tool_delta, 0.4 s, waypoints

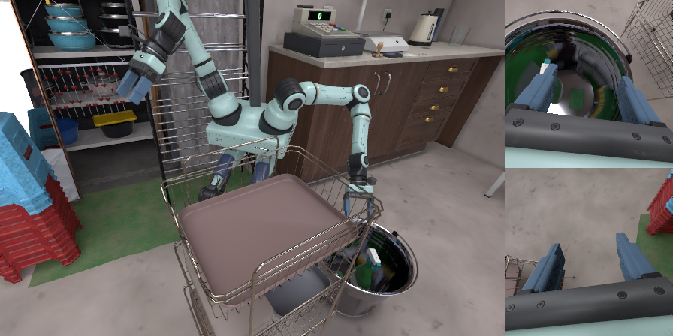R -337 223 676, -49 71 -51, -72 0 69, 70. L 447 681 689, -5 70 -71, -100 0 7, 80. Camera 1133, 2 56 83, 100 -4 0

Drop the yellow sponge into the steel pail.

done
